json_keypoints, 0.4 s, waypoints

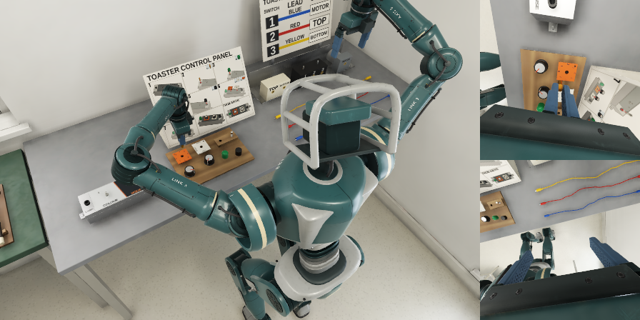R 336 -344 431, 0 0 -100, 0 -100 0, 110. L 486 214 138, 1 -1 -100, 100 -9 1, 9. Base. Camera -277 458 1016, 52 -34 -78, -51 -86 4
{"right": {"points": [335.8, -343.9, 550.8, 335.8, -278.8, 430.9, 335.8, -408.8, 430.8]}, "left": {"points": [484.6, 214.9, 258.4, 500.5, 212.8, 138.6, 471.8, 215.4, 138.2]}, "base": [0.0, 0.0, 0.000]}

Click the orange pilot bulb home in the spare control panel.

{"right": {"points": [335.8, -343.8, 550.9, 335.8, -278.8, 430.9, 335.8, -408.8, 430.9]}, "left": {"points": [467.7, 359.7, 258.6, 479.0, 362.0, 138.8, 459.3, 358.9, 138.5]}, "base": [-0.1, 0.1, 0.000]}
